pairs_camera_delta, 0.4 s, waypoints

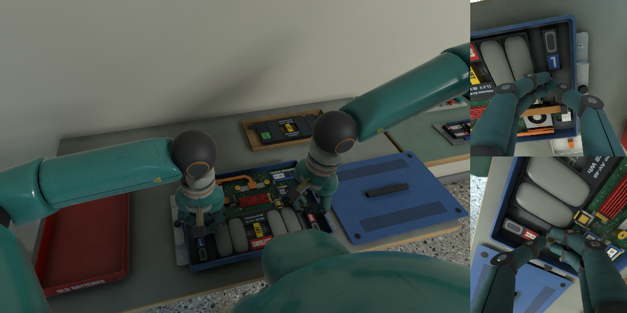R 160 113 633, -3 66 75, -73 -53 44, 3, tips 0 -11 145, 12 10 145, -12 9 146. L -69 149 592, -3 66 75, -100 1 -4, 0, tips 0 6 144, 12 -6 146, -12 -8 146. Base. Camera 592, 2 -65 -76

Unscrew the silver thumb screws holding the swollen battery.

R: position x=+0 y=-1 z=+2 rotation rx=+1.0 ry=-29.7 rz=-33.6 grip=-3 thumb thumb_x=+0 thumb_y=+5 thumb_z=-2 index index_x=+0 index_y=-3 index_z=-1 middle middle_x=+0 middle_y=-3 middle_z=-1 | L: position x=-1 y=+0 z=+1 rotation rx=+0.1 ry=+0.2 rz=+0.2 thumb thumb_x=+0 thumb_y=-2 thumb_z=-1 index index_x=+0 index_y=+2 index_z=-1 middle middle_x=+0 middle_y=+3 middle_z=-2 | base forward=+0 left=+0 turn_left=+0.0
